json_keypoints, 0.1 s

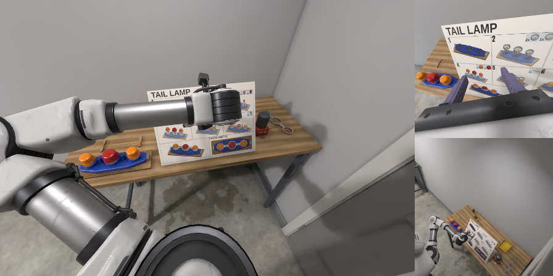R 664 -23 224, 73 30 -61, 36 -93 -3, 74. Base. Camera 250 -13 535, 69 -11 -71, -16 -99 0
{"arm": {"points": [576.2, -58.9, 296.9, 647.2, 20.8, 224.8, 681.0, -66.6, 222.4]}, "base": [0.0, 0.0, 0.000]}

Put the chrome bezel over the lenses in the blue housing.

{"arm": {"points": [575.9, -110.1, 305.2, 650.2, -34.7, 231.7, 679.3, -123.8, 229.6]}, "base": [0.0, 0.3, 0.000]}
